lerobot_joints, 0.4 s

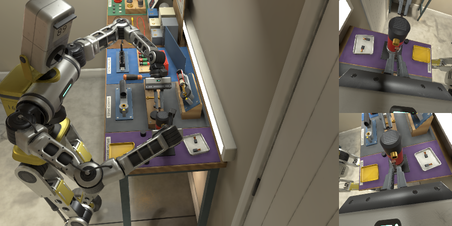R joints 78 25 -69 72 -65 81 -64, 495 -8 170, -22 67 -71, 95 32 0, 10. L joints 92 68 -92 114 -66 50 -35, 440 155 169, 22 -67 -71, -95 -30 0, 10. Torso joints 425. Base. Camera 646 -914 1144, -11 72 -68, 98 19 4
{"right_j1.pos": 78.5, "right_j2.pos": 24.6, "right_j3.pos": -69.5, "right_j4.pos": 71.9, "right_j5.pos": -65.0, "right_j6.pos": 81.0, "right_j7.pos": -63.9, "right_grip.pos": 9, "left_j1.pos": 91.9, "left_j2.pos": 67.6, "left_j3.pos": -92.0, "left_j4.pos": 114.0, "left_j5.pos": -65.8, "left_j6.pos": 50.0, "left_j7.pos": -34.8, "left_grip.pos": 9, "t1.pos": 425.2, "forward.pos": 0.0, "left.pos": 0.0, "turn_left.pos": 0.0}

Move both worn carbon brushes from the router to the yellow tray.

{"right_j1.pos": 73.4, "right_j2.pos": 32.5, "right_j3.pos": -71.8, "right_j4.pos": 88.1, "right_j5.pos": -65.1, "right_j6.pos": 76.6, "right_j7.pos": -63.2, "right_grip.pos": 0, "left_j1.pos": 87.1, "left_j2.pos": 64.8, "left_j3.pos": -95.8, "left_j4.pos": 122.9, "left_j5.pos": -74.9, "left_j6.pos": 42.3, "left_j7.pos": -30.0, "left_grip.pos": 0, "t1.pos": 426.1, "forward.pos": -0.1, "left.pos": -0.1, "turn_left.pos": 0.0}
